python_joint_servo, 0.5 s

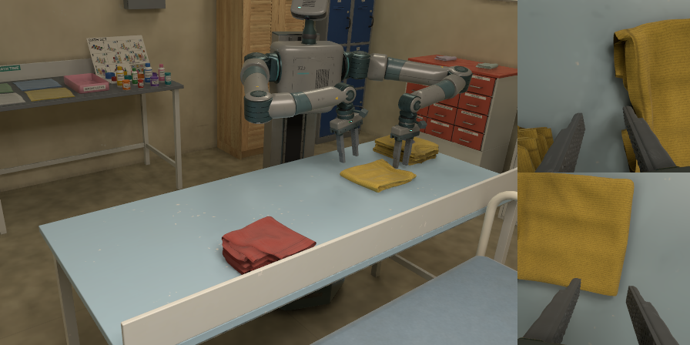R joints 82 19 -85 120 83 -84 81, 457 39 97, -1 19 -98, 33 -92 -18, 61. L joints 84 62 -99 134 -102 81 -87, 428 298 32, 0 0 -100, 34 -94 0, 52. Torso joints 662. Base. Camera 2082 -823 779, -88 27 -39, 28 96 3
right.servo_j([1.436, 0.331, -1.490, 2.087, 1.452, -1.473, 1.405])
right.gripper.move(0.061)
left.servo_j([1.470, 1.089, -1.736, 2.342, -1.788, 1.421, -1.526])
left.gripper.move(0.052)
torso.move(0.662)
base.move(0.000, 0.000, 0.000)

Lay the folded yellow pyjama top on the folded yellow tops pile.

right.servo_j([1.390, 0.395, -1.461, 2.111, 1.444, -1.403, 1.359])
left.servo_j([1.571, 1.066, -1.719, 2.339, -1.665, 1.486, -1.522])
torso.move(0.661)
